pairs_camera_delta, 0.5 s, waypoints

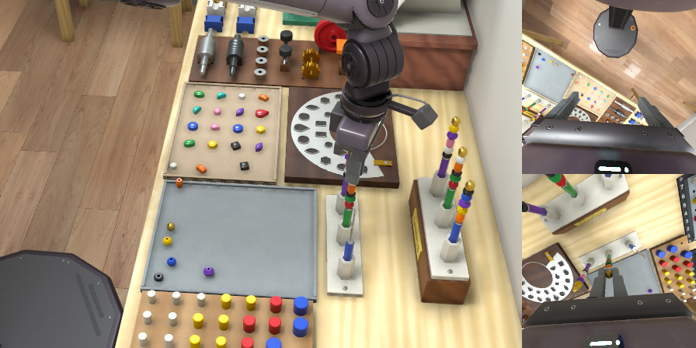R 144 -4 1100, -2 72 69, -40 63 -67, 12. L -288 -400 1147, -2 72 69, -42 -63 65, 110. Base. Camera 922, 2 -72 -69

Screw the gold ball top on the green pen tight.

R: position x=+0 y=+0 z=+0 rotation rx=-0.4 ry=+16.2 rz=+15.6 grip=-5 | L: position x=+0 y=+0 z=+0 | base forward=+0 left=+0 turn_left=+0.0
